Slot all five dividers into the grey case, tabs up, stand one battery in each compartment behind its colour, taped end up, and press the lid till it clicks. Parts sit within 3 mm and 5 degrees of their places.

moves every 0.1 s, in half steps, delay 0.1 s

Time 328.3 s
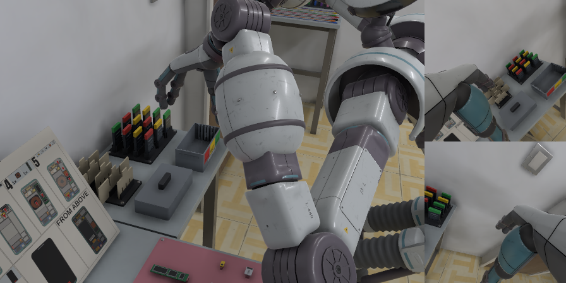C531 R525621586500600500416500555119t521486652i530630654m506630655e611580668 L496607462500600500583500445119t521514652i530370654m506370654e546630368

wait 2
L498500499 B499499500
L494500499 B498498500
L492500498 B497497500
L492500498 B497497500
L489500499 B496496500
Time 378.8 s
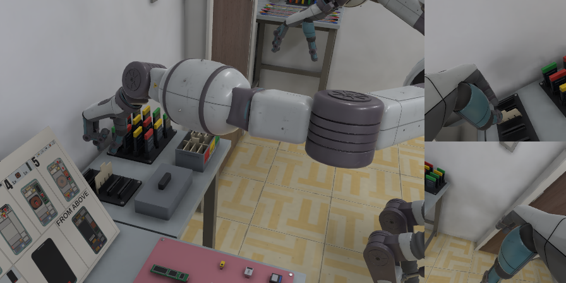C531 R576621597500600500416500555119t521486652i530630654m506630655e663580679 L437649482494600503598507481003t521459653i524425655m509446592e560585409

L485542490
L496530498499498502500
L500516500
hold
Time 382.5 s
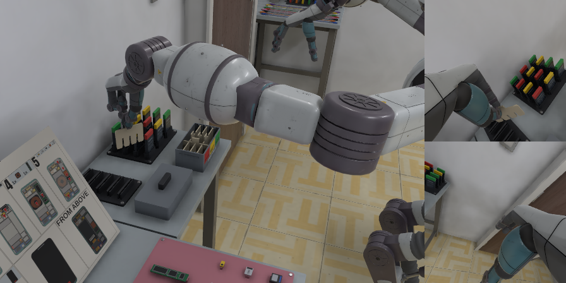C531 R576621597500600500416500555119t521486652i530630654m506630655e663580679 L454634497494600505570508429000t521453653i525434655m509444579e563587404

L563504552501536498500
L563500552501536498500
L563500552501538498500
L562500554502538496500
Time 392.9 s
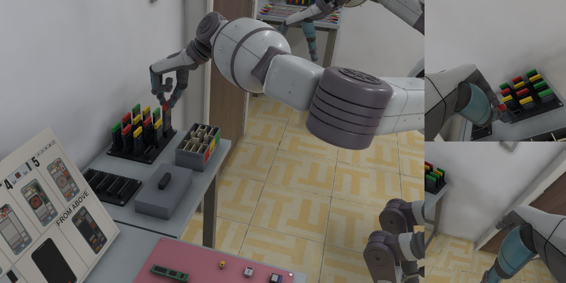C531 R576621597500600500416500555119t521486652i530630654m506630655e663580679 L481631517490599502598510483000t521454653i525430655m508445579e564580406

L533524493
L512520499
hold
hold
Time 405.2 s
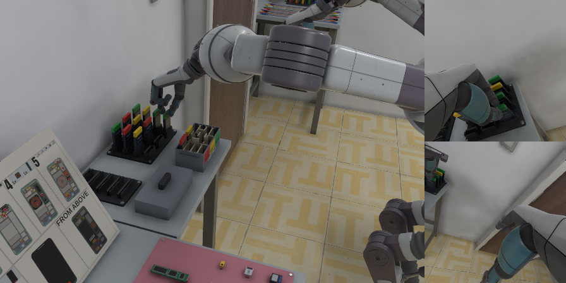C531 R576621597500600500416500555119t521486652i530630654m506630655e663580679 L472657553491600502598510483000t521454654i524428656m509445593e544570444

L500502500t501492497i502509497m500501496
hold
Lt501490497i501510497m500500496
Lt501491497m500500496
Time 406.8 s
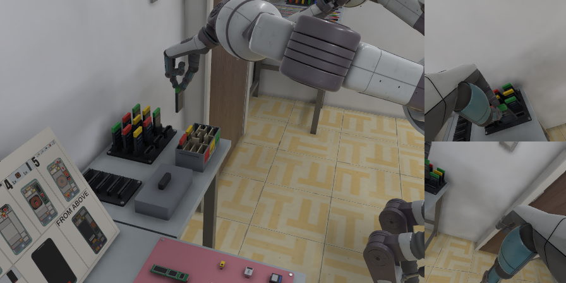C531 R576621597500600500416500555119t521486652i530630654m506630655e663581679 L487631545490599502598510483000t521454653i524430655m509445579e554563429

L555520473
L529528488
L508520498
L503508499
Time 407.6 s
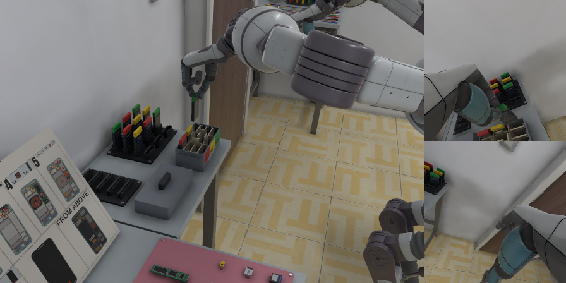C531 R576621597500600500416500555119t521486652i530630654m506630655e663580679 L495635541490599502598510483000t521454653i524430655m509445579e556566423

hold
L499500502
hold
L500500500
hold
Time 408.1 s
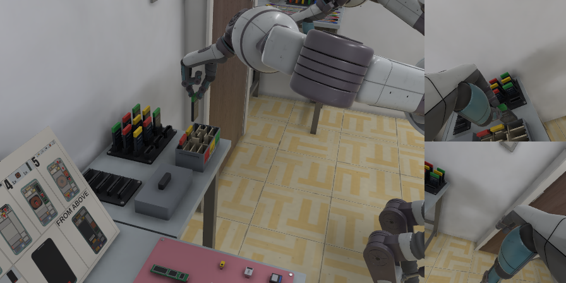C531 R576621597500600500416500555119t521486652i530630654m506630655e663580679 L495635541490599502598510483000t521454653i524430655m509445579e556566424

hold
L500514500500498500500
L499530497500496500500
L499546497500496500500
L500554500
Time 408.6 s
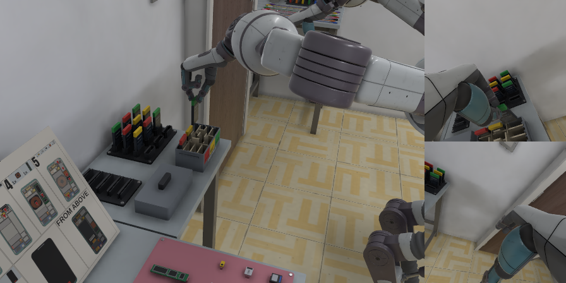C531 R576621597500600500416500555119t521486652i530630654m506630655e663580679 L495639541490599502598510485000t521454653i524430655m509445579e555567424

L502558501
L502558501
L502548501e489520508
L502536501e491516509
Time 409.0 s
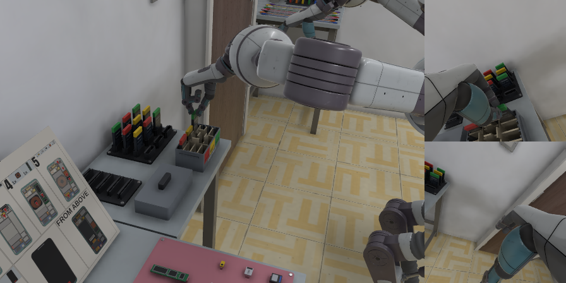C531 R576621597500600500416500555119t521486652i530630654m506630655e663580679 L495652541490600502598510486000t521454653i524430655m509445579e552571426

L500524500e495512502
L500518500
L500516500
L500514500
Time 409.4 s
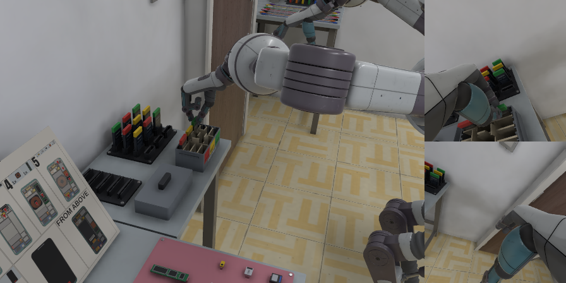C531 R576621597500600500416500555119t521486652i530630654m506630655e663580679 L495657541490599502598510486000t521454653i524430655m509445579e551572427

L500510500
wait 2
Lt501495499i501505499
L500506500t500501500i500501500
Li500499500
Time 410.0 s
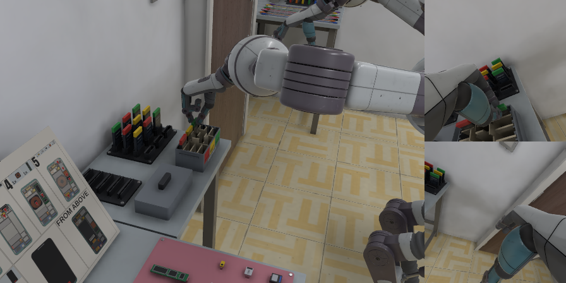C531 R576621597500600500416500555119t521486652i530630654m506630655e663580679 L495658541490599502598510485000t521454653i524429656m509445579e551573427

Lt500501500
Li500499500
L500496500t500501500i500499500
L500486500t500505500i499495500m500500501
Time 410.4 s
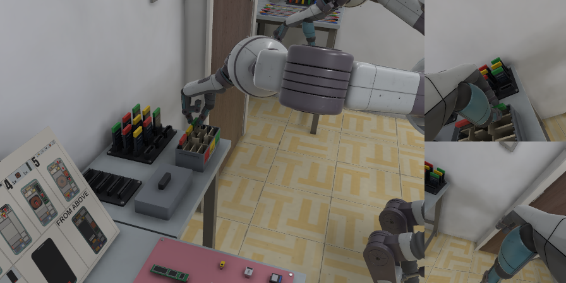C531 R576621597500600500416500555119t521486652i530630654m506630655e663580679 L495658541490599502598510486000t521456654i524427656m509445579e551573427

L500476500t501507499i499493499m500501506
L498468499i499495500m500501505
L489462494500502500500t501500500i500501500m500501509
L461462484501504498500t500499501i500502500
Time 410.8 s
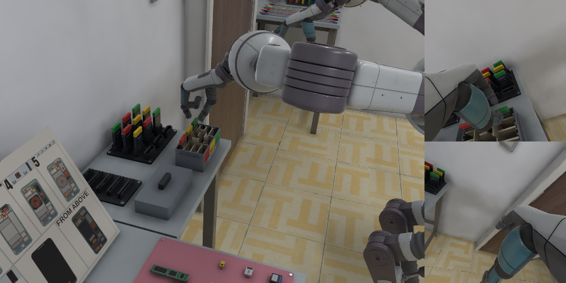C531 R576621597500600500416500555119t521486652i530630654m506630655e663580679 L495653541490599502598510485008t522462653i523421655m509446585e552571426

L432472470m500500506
L407484462
L398496457m500499502
L396502456499500502500e496514500
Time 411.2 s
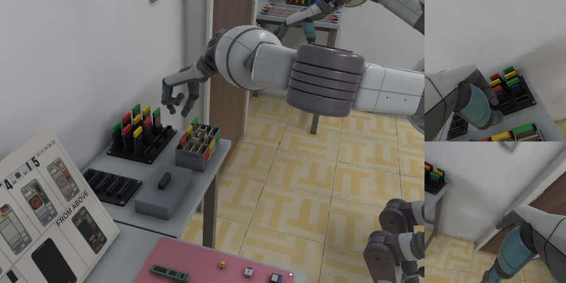C531 R576621597500600500416500555119t521486652i530630654m506630655e663580679 L477648534491600503598509484005t522460654i524424655m509446592e553572423

L398502457e494514503
L404504460e491512509
L415510464
L444520477
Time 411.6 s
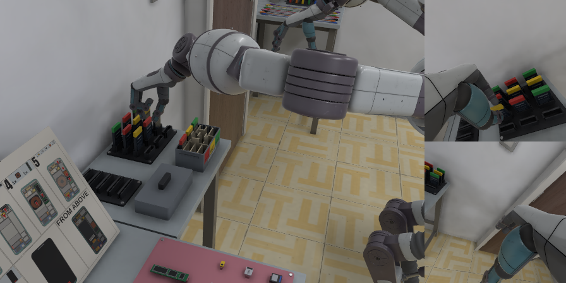C531 R576621597499600500416500555119t521486652i530630654m506630655e663580679 L457649526491600502598509484006t521461654i524424655m509445592e552574425

L473528488
L493520496
L498508499
L500500500500500500500
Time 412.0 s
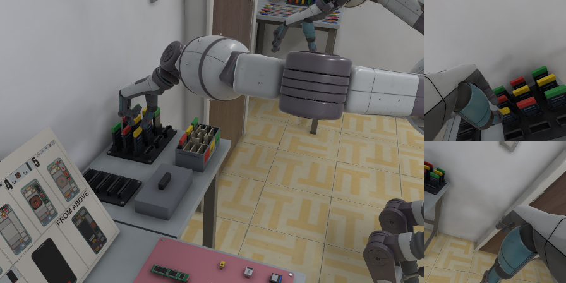C531 R576621597500600500416500555119t521486652i530630654m506630655e663580679 L453652524491600502598510484006t521461654i524424655m509445592e551575426

hold
hold
L499510502
L497520501
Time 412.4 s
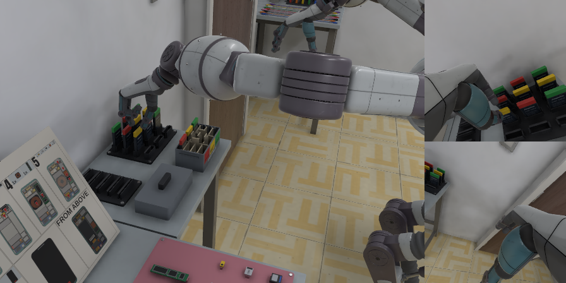C531 R576621597500600500416500555119t521486652i530630654m506630655e663580679 L453653524491600502598509484006t521461654i524424655m509445592e551575426

L497524501
L498520499t500496499i500502500
L500512500t500493499i501505500
Li501505500
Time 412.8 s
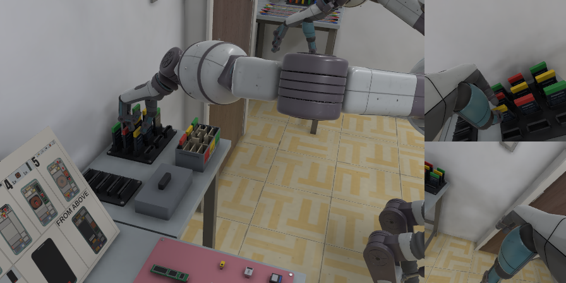C531 R576621597500600500416500555119t521486652i530630654m506630655e663580679 L453657524491600502598509484003t522459653i524425655m509445592e550576427

Lt500496500i501506500
Lt500501500i500501500
Lt500497499i500504498m500500499
L500502500t501493497i501507497m500501496
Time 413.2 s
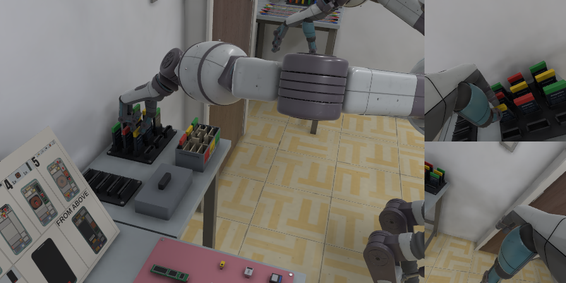C531 R576621597500600500416500555119t521486652i530630654m506630655e663580679 L453657524491600502598509484000t521456653i524429655m509445592e550576427

hold
Lm500500496
Lm500500496
Lm500500496
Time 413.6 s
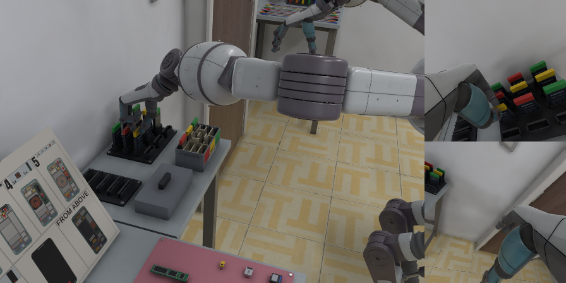C531 R576621597500600500416500555119t521486652i530630654m506630655e663580679 L453657524491600502598509484000t522455652i524430655m509446588e550576427

Lm500500496
hold
L500498500m500500496
hold
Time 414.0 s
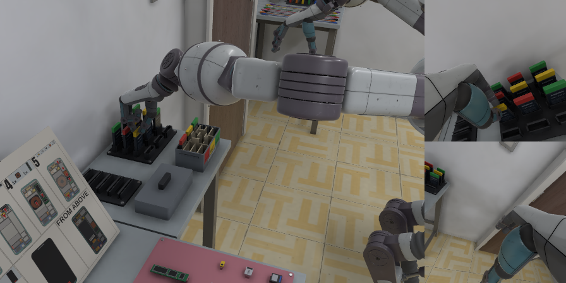C531 R576621597500600500416500555119t521486652i530630654m506630655e663580679 L453657524491600502598509484000t522455652i524430655m509446583e550576427

Lm500499497
L500498500
hold
hold
L500484500
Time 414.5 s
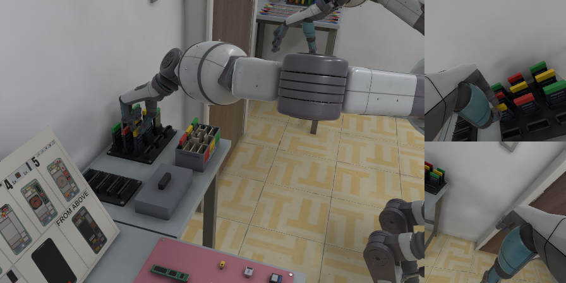C531 R576621597500600500416500555119t521486652i530630654m506630655e663580679 L453657524491600502598509484000t522455652i524430655m509445580e550576427

L500466500
L500442500
L503426499
L506410501
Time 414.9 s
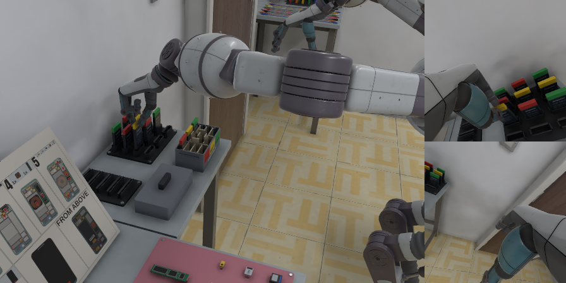C531 R576621597500600500416500555119t521486652i530630654m506630655e663580679 L453646524491600502598510484000t522455652i524430655m509445580e552573426

L515406501
L546428502499500502500e522488471
L581458505501500503500e525506457
L602484504501500503500
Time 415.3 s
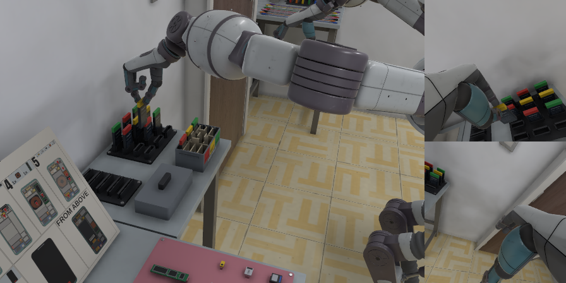C531 R576621597500600499416500555119t521486652i530630654m506630655e663580679 L462632525489599503598511484000t522455652i524430655m509445580e556570420

L605496506501500503500
L605502506501500503500
L605504506501500503500
L599504505501500503500
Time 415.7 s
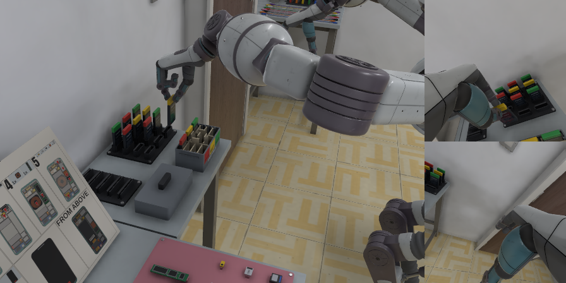C531 R576621597500600500416500555119t521486652i530630654m506630655e663580679 L484631526486599504598515484000t522455652i524430655m509445580e561574411

L588510506
L559518504
L530524503498500499500
L509520500
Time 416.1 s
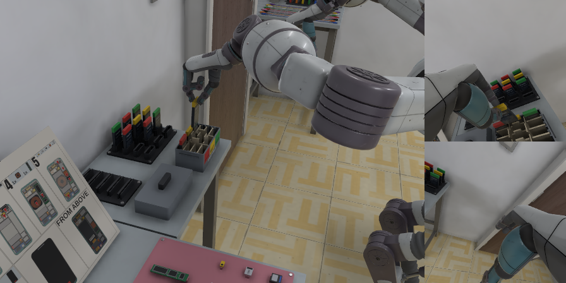C531 R576621597500600500416500555119t521486652i530630654m506630655e663580679 L497634526484599504597516484000t522455652i524430655m509445580e563576408

hold
hold
hold
L502516501502502501500
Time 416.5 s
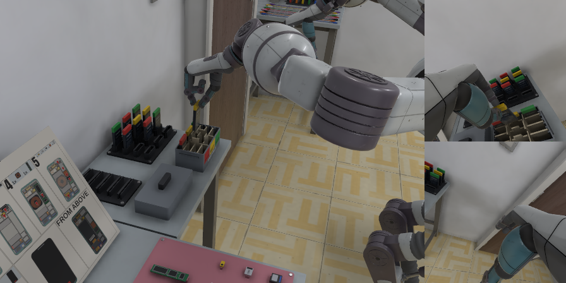C531 R576621597500600500416500555119t521486652i530630654m506630655e663580679 L497635526485599504597516484000t522455652i524430655m509445580e563576408

L502536501501504503500
L503554499
L502562501502500501500e492524502
L502564501
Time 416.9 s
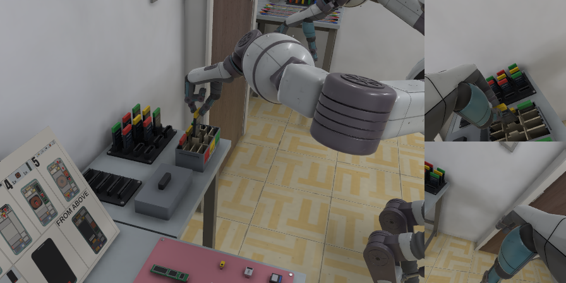C531 R576621597500600500416500555119t521486652i530630654m506630655e663580679 L497643526484599504597517482000t522455652i524430655m509445580e563579407

L500562500
L500546500
L500532500
L500520500
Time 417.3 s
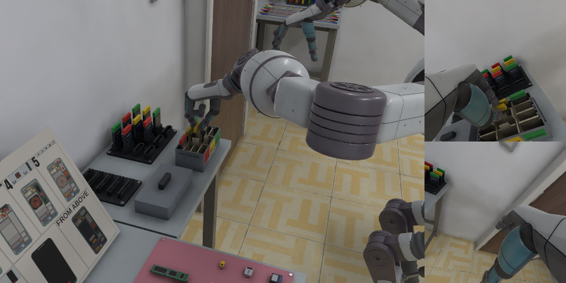C531 R576621597500600500416500555119t521486652i530630654m506630655e663580679 L497654526484599505597517483000t522455652i524430655m509445580e561582408

L500516500
L500512500
L500508500
L500504500
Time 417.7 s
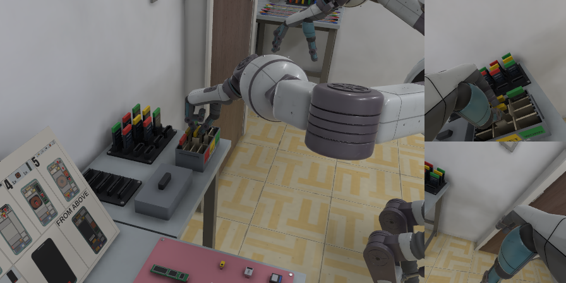C531 R576621597500600500416500555119t521486652i530630654m506630655e663580679 L497658526483599505597517483000t522455652i524430655m509445580e561583409

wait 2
L500502500t500497499i500503499
Lt501500500i500501500
Lt500501500i500499500
hold
